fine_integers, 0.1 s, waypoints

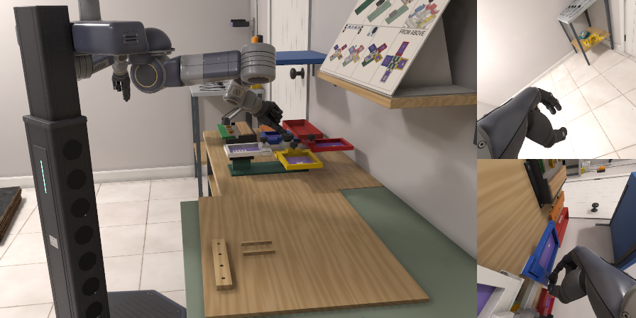R 547 -307 110, 41 -63 -66, 82 57 -3, 10, tips 14 29 125, 15 64 125, 6 45 63, -10 43 56, -22 42 51. L 467 493 154, -1 0 -100, -58 -82 1, 34, tips 15 -22 124, 24 -71 125, 6 -71 125, -10 -41 66, -21 -39 60. Base. Camera -731 -1259 517, 71 64 -31, 67 -75 -2
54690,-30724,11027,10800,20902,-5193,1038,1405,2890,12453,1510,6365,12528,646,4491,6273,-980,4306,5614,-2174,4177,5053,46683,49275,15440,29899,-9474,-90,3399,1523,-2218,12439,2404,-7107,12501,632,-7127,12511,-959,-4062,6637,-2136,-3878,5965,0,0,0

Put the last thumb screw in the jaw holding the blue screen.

54696,-30721,10975,10796,20926,-5197,1432,1369,2564,12460,1498,6692,12543,643,4502,6279,-1004,4253,5606,-2102,4099,5096,46638,49316,15434,29843,-9630,-96,3417,1462,-2161,12442,2401,-7114,12498,583,-7097,12503,-962,-4061,6495,-2117,-3873,5969,-23,15,-1
